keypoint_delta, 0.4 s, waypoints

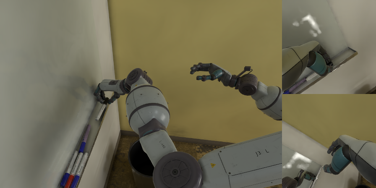R 282 600 872, -98 0 -22, -22 0 98, 50, tips 21 23 153, 30 93 155, 5 93 154. L -168 677 760, -28 95 13, 91 31 -27, 12, tips 23 -43 153, 29 -76 154, 6 -75 154. Camera 1427, 0 64 76, 100 0 0

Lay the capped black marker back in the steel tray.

R500500500499500505501500496t499500500i500500500m500500500 L499506500491498503513505496t503476491i501517494m501508496
